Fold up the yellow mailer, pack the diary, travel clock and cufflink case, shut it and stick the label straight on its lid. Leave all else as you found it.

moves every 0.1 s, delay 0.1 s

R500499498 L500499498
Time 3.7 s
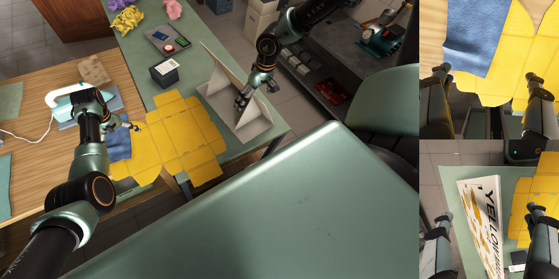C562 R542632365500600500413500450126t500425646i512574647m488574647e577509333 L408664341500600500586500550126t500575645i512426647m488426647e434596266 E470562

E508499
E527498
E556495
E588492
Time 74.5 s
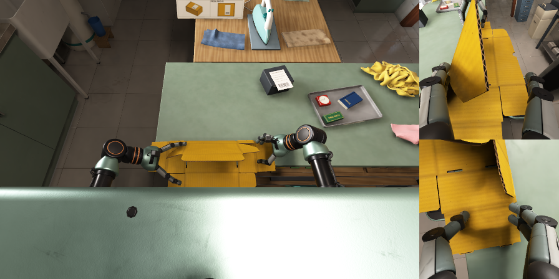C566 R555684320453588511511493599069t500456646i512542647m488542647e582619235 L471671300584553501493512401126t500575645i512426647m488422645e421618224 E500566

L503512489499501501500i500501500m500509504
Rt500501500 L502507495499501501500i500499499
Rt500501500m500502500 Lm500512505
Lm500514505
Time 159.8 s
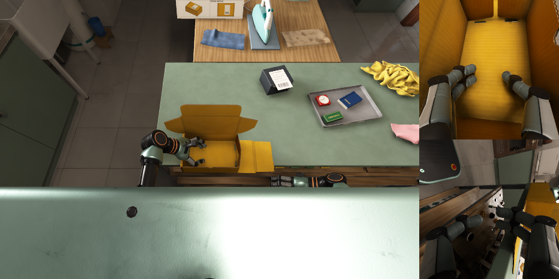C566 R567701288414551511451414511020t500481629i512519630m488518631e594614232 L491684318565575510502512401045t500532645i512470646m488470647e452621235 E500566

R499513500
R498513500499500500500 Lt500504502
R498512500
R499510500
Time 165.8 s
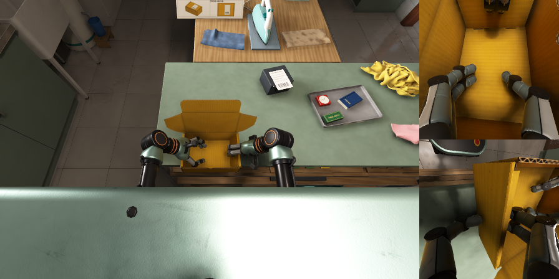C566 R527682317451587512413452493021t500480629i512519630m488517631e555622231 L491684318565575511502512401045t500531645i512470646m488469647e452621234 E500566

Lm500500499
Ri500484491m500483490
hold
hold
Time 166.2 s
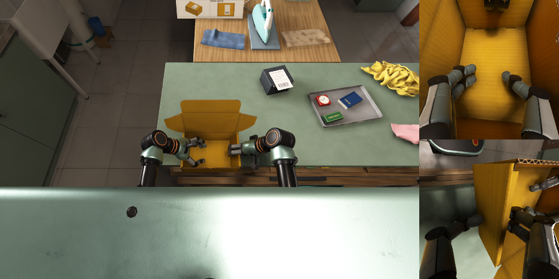C566 R527681317451586512413451493019t500481629i512518632m488517632e555622231 L491684318565575511502512401045t500531645i512470646m488469646e452621234 E500566

R499497501
R499496501
R500495501
R500494500 Lm500500501
hold
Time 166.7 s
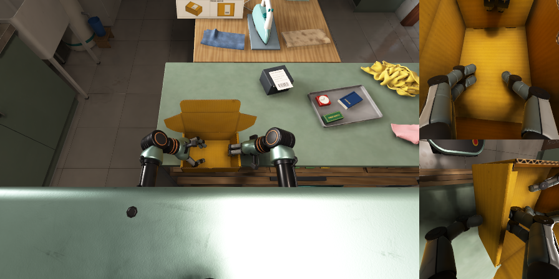C566 R527681317451586512413451493018t500482628i512517632m488516632e555622231 L491683318566575511502512401045t500531645i512470646m488469646e452621234 E500566

hold
R500497501 Lm500501500
hold
hold
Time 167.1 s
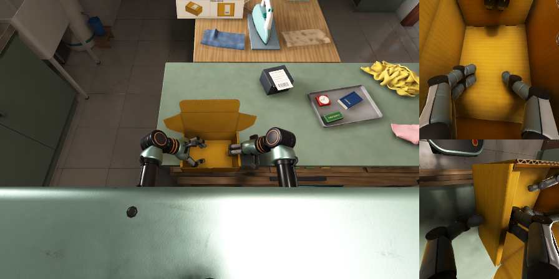C566 R527680317451586512413451493015t500482629i512515631m488514631e555622231 L491683318566574511502512401045t500531645i512470646m488469647e451621234 E500566

hold
R500503501505500500500t500513493i500492494m500490493
R500509501510500500500t500510495i500496496m500493495
R500511499512500500500t500507497i500498497m500495496
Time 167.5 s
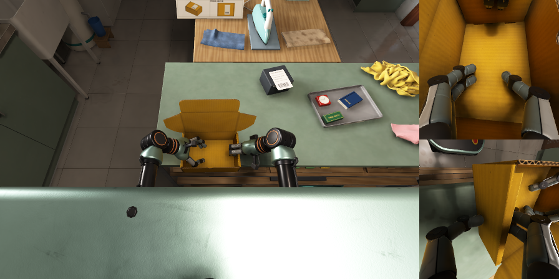C566 R527681317451585517413452490012t500483628i512513629m488513630e555622228 L491684318565575511502512401044t500531645i512470646m488470647e452621234 E500566

R500515499512500499500t500505499i500498498m500496497
R499520499512500498500t500502501i500497499
R499521498510501498500t500499504m500495498
R499517497506501499500t500498505 Lt500507502
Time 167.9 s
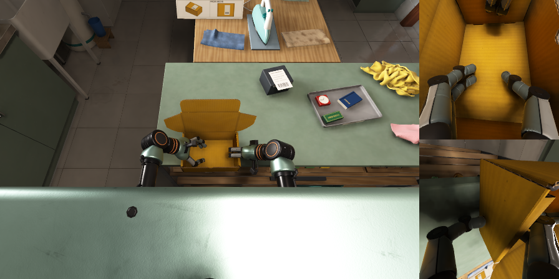C566 R527685319452581533412456482014t500486625i512517629m488516630e554620222 L491684318565575511502512401044t500530645i512470646m488470647e452622235 E500566

Rt500501501i500497499m500496498
Rm500496499
Rm500497499
R500511497
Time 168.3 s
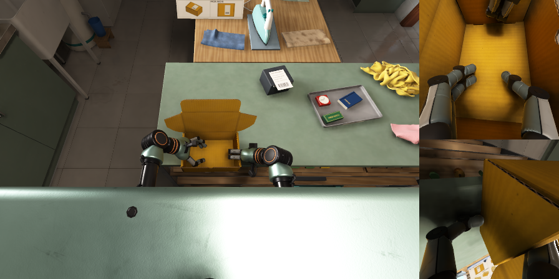C566 R528686319454581537411457482016t500483628i512517629m488515630e554620221 L492684318565575511502512401044t500530645i512470646m488470647e452621235 E500566

Rt500502500
Ri500498500
R500514497
R500516497 Lt500508502
R500517497
Lt500508501
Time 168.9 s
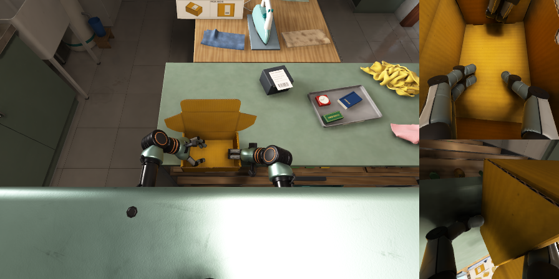C566 R528686319454581536411457482016t500483627i512518630m488515630e554620222 L492684319566575511502513401044t500530646i512470646m488470647e452622236 E500566

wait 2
R500518497
R500520497 Lt500509501
R500521496
hold
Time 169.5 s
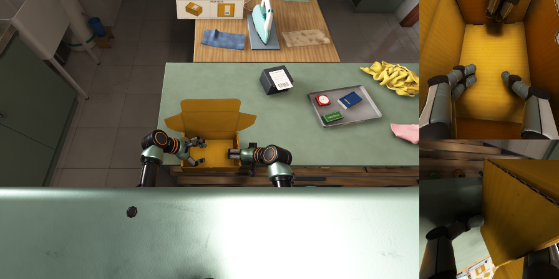C566 R528686320454581536411458483016t500484627i512518630m488515630e554620222 L492684319565575511502513401044t500530645i512470646m488470647e452622236 E500566

Rt500500501i500497500m500498500
hold
hold
R500514497501497501500
R500508498
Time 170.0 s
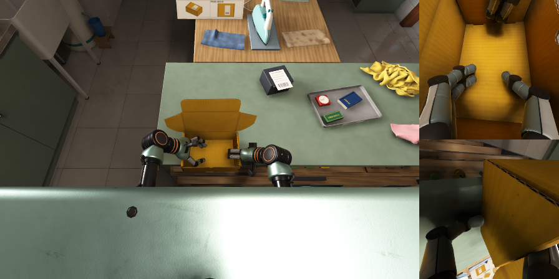C566 R528686319454582535411458483017t500483628i512519630m488516630e554620222 L492684319565575511502513401044t500531645i512470646m488470647e453622236 E500566

R500502500502497501500m500498499
R500497500501497501500t500501500 Lm500500499
R500495500494498502500
R499495500487499502500t500503499i500498500m500497499 Lt500508502
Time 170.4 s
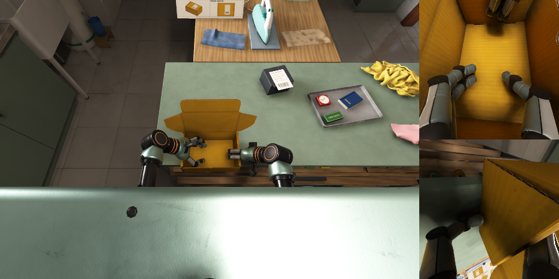C566 R527684318453583531412456482016t500482629i512516630m488515630e554621223 L491683318565575511502513401044t500531645i512470646m488470646e452621235 E500566

R498496500483500500500t500504498i500498499 Lm500499500
R498496500483500499500t500505498i500498499m500496499
R499494500489500501500t500506497i500497499m500496498 Lm500499501
R499493500496499504500t500507497m500496498
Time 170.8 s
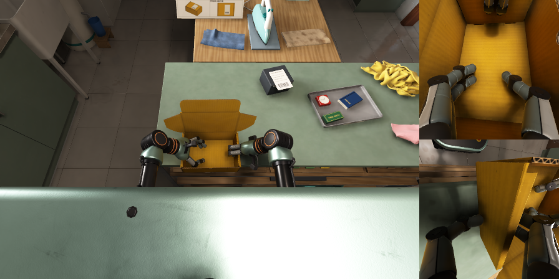C566 R527682317452587512412453492015t500482629i512515630m488514631e554622231 L491684318565575511502512401045t500531645i512470646m488469646e452621234 E500566

R499493500499499505500t500508496i500497499m500495498
R500493500500499505500t500509496i500497499
R499495501i500496498m500494497
R499497501500500501500t500510495i500495498m500493496 Lm500501500
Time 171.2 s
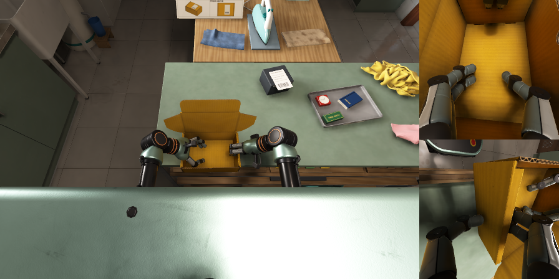C566 R527680317447584511415448491014t500483629i512515631m488514632e558622232 L491684318565575511502513401045t500531645i512470646m488469647e452621234 E500566

Ri500494497
Rt500510494m500492495
Rt500511494
hold
R498499501t500512494i500493497m500491495
R496503501500501496500
R494507500500501493500 Lt500507502
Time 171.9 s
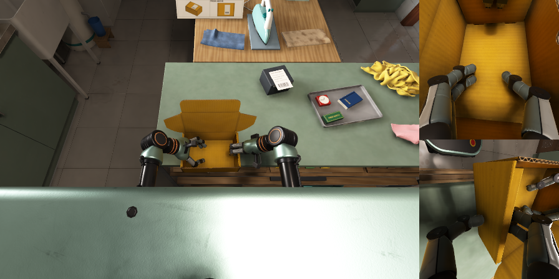C566 R527681317449586511414450492013t500484628i512515631m488514631e556622232 L491684318565575511502513401045t500531645i512470646m488469647e451621234 E500566

R494506500500500501500t500512493i500492496m500490494
R496503500500498513500
R497501500499497519500
R498499499499497520500t500513494i500492495m500489494 Lt500508502
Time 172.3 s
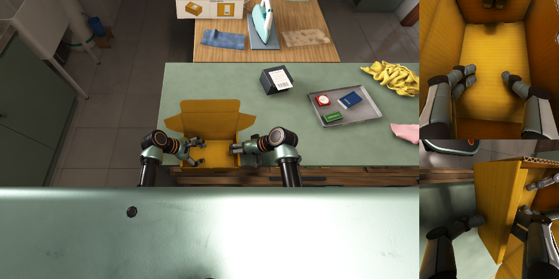C566 R527681317439579510421440490011t500485626i512513630m488513631e562622234 L491684318565575510502512401044t500531645i512470646m488469647e451621235 E500566

R497498500499499513500i500492495m500489494
R496499500500500504500t500513495i500490494m500488492
R496500500500501494500i500489493m500487491
R496502500500502486500m500486491
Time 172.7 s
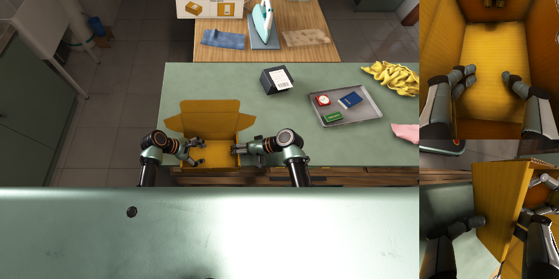C566 R527681317435575510424436490011t500485626i512514631m488513632e564622234 L491684318565575511502512401044t500531645i512470646m488469647e451621234 E500566

R496504500500502482500
R497506500500502482500
R497505500500502489500t500513495i500489494m500486492
R498505500
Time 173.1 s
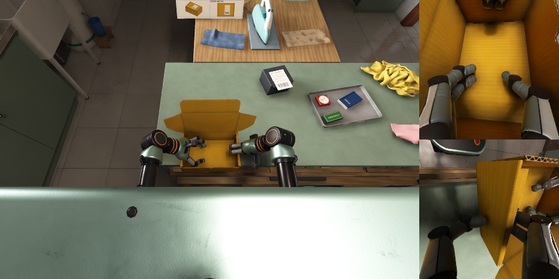C566 R528682318454588513411455492009t500487626i512513629m488512630e554622232 L491684318566575511502513401044t500531645i512470646m488469647e452622235 E500566

Rt500514494i500489494m500486492
hold
L500509497
R497504500 L501498498501500497500
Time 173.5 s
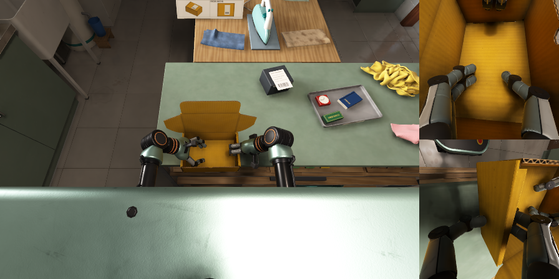C566 R528682318455588513411455492008t500487626i512513629m488512630e554622232 L491684318565575511502513401044t500531645i512470646m488469647e452622235 E500566

R497503500 L501484498501499496500
R498503499 L501468500502499496500t500503500
L500460500502500497500t500496499
Rt500515491i500487493m500484491 L500460498t500494499
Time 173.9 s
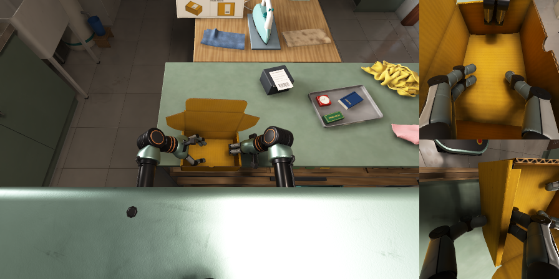C566 R527681317455588512411455492007t500488627i512512629m488511629e553622231 L492672317568572512503514401050t500537647i512470646m488469647e453621230 E500566

R501503497 L498461498t500495499i500502501m500503500
R506503500 L485472491498501499500i500501500m500502500
R513503503t500516490i500489496m500486493 L469482484496501498500t500495498i500504499m500505499
R523503507 L456485478495501498500t500491498i500507499m500507499
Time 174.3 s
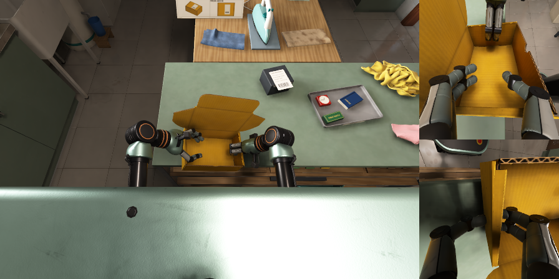C566 R529681318454588512411455492006t500488628i512511629m488511629e556622232 L485659313569572510503511401043t500532646i512471646m488472647e446621228 E500566

R531503509 L451483474494501498500
R540504510i500487493m500482489 L455485476494501499500t500494499i500505500m500505499
R545503511t500517488i500487493m500483491 L463487480495501499500t500504501i500496501m500496500
R547501511500501500500 L471489484495500499500i500495501m500495501
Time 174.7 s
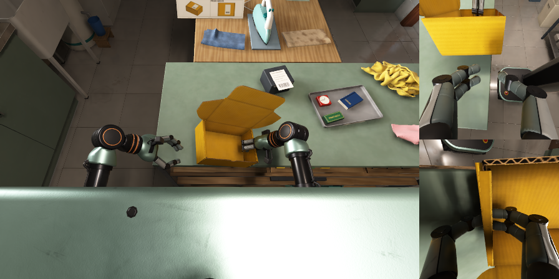C566 R545682323454588512411455492004t500489629i512510629m488510629e572621237 L466653303570571503502503400030t500524644i512477646m488477646e415617223 E500566

R546502508 L479492488496500499500
R546502507 L488495493t500502501
R547501505
R546501504
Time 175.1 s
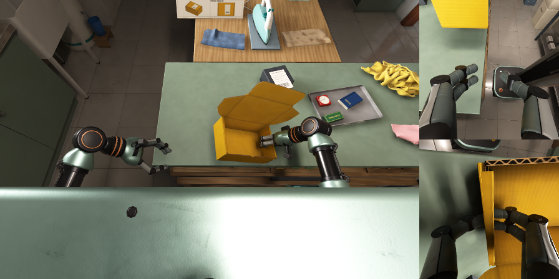C566 R565682327454588512411455493004t500489629i512510629m488510630e589617242 L460650300571570501502500400040t500529646i512472647m488473647e404611222 E500566

R545502502
R546502500t500517486i500488494
R545501499
R544501498500501499500
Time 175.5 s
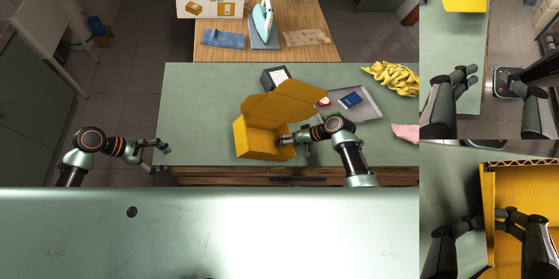C566 R584682328454588512411455493004t500489629i512510629m488510630e600611244 L460650300571570501502500400040t500529646i512472647m488472647e404611222 E500566

R544502498
R544501498
R545501498
R545501498
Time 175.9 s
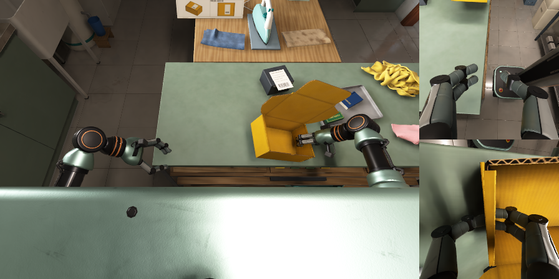C566 R603682328454588513411455494004t500489629i512510630m488510630e608605248 L460650300571570501502500400040t500529646i512472647m488472647e404611222 E500566

R544501498
R538502498
R533501498
R525501498
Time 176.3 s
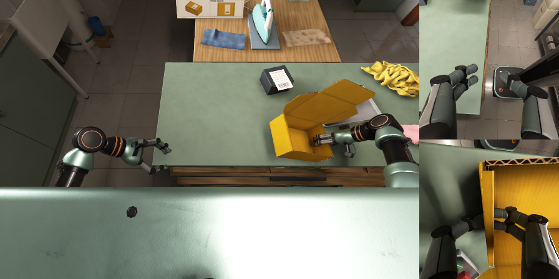C566 R619682327454588513411455494004t500489629i512510630m488510630e611601254 L460650300571570501502500400040t500529646i512472647m488472647e404611222 E500566

R517502498
R508502498
hold
hold
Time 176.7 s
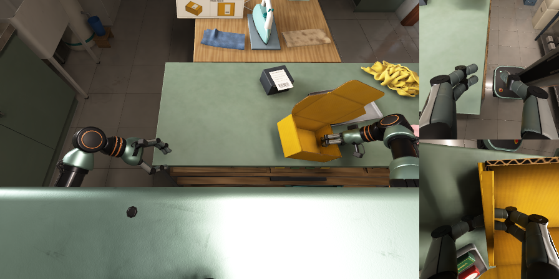C566 R625682327454588513411455494004t500489629i512510630m488510630e613599259 L460650300571570501502500400040t500529646i512472647m488472647e404611221 E500566

R501501498500501497500
R501501498500501494500
R500500497500501490500
R500500497500502488500t500517486i500488495 L500499499
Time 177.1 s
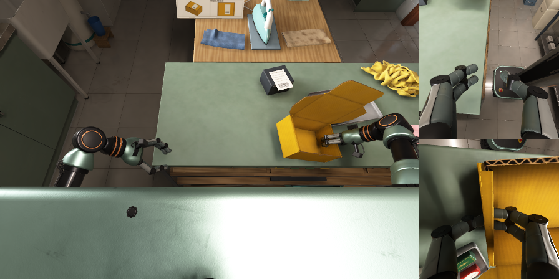C566 R626682327462592513407462495004t500489629i512510630m488510631e614599254 L460650300571570501502500400040t500529646i512472647m488472647e404611221 E500566

R500500497500502487500
R499500498500502486500
R499501498500502486500
R499501498501501487500
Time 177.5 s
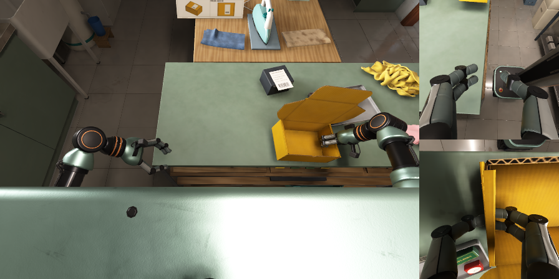C566 R627681327482597514402482498004t500489629i512510630m488510631e614600246 L460650300571570501502500400040t500529646i512472647m488472647e404611222 E500566

R499501498501501490500
R499501499500501492500
R500501499500501495500
R500501498500501497500t500514489i500491496m500487493
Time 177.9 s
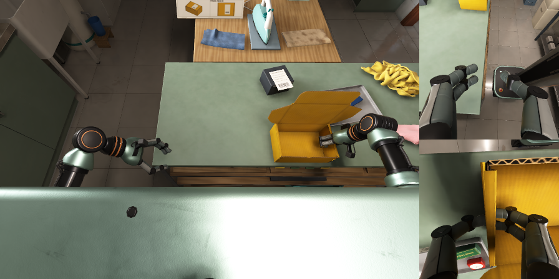C566 R627681327494599515400494499004t500489629i512510630m488510631e613602244 L460650300571570501502500400040t500529646i512472647m488472647e404611222 E500566

R500501498500500498500t500505497i500497499m500495498
Rt500499500i500501500m500501500
Rt500498500i500502500m500502500
Rt500497500i500503500m500503500
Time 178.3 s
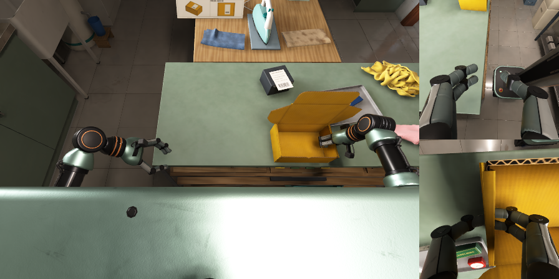C566 R627681327496599515400496499007t500488629i512512630m488511631e613602243 L460650300571570501502500400040t500529646i512472647m488472647e404611222 E500566

R499501499t500496500i500504500m500504500
Rt500491501i500508500m500508500
Rt500494500i500506500
Rt500496500m500504500
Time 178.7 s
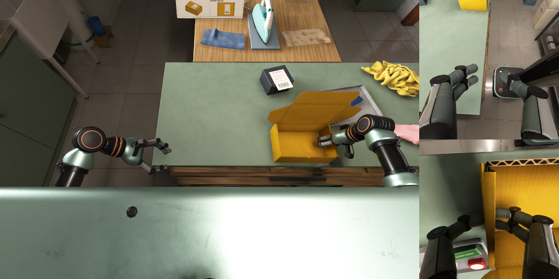C566 R627682326496599515400496499020t500481630i512518630m488518631e612602243 L460650300571571501502500400040t500529646i512472647m488472647e403611221 E500566

Ri500501500
R499498499
R500493499
R500487499
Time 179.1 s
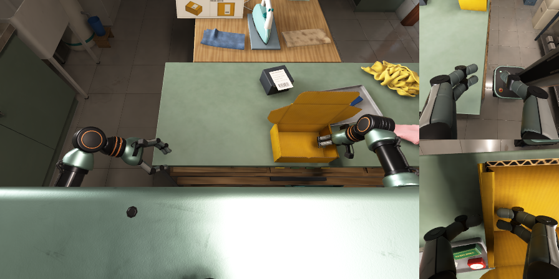C566 R627681326496599515400496499023t500480629i512519630m488519631e613601243 L460650300571571501502500400040t500529646i512472647m488472647e403611221 E500566

R499478499
R500470499
R502466497
R504468495
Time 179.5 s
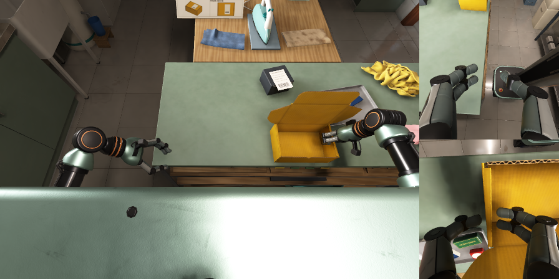C566 R627669326496599515400496499023t500480629i512519630m488519631e620595240 L460650300571571501502500400040t500529646i512472647m488472647e403611221 E500566

R503480496
R501492498
hold
hold
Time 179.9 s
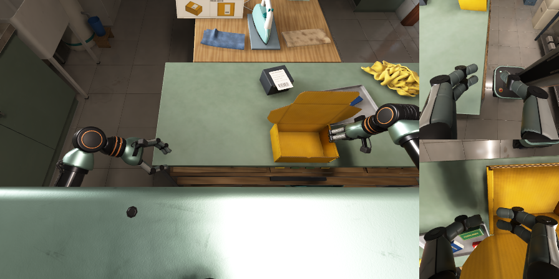C566 R628664325496599515400496499023t500480629i512519630m488519631e623590239 L460650300571571501502500400040t500529646i512472647m488472647e403611222 E500566

hold
hold
R499499498
R499498497
R500498497
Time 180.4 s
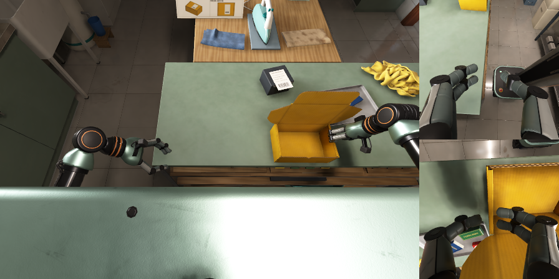C566 R628664325496599515400496499023t500480629i512519630m488519631e624590239 L460650300571571501502500400040t500529646i512472647m488472647e403611221 E500566

R500499498
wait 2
Rt500499501i500501501m500501501
Rt500492509i500508508m500509508
Rt500474517i500527517m500527516
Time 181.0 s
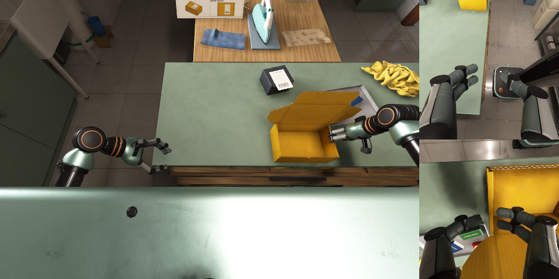C566 R628664325496599515400496499026t500478631i512521632m488521633e624589238 L460650300571571501502500400040t500529646i512472647m488472647e403611221 E500566

Rt500457516i500542516m500542516
Rt500456508i500545508m500545508
Rt500472501
Rt500484498i500516498m500515498
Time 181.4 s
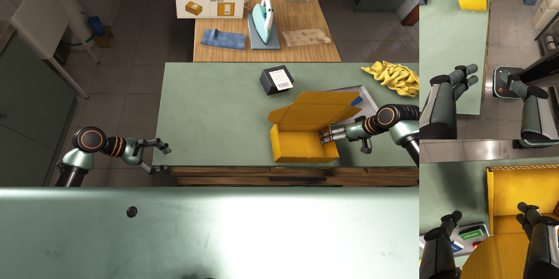C566 R628664325496599515400496499120t500431647i512568648m488569648e624589239 L460650300571571501502500400040t500529646i512472647m488472647e403611221 E500566

hold
Rm500502499
R500496498t500499499
R501489496
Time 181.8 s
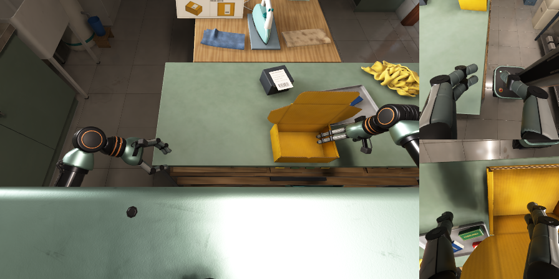C566 R628664325496599515400496499126t500425646i512574647m488574647e624589238 L460650300571571501502500400040t500529646i512472647m488472647e403611221 E500566

R502483495
R503481495
R502483495
R501490497
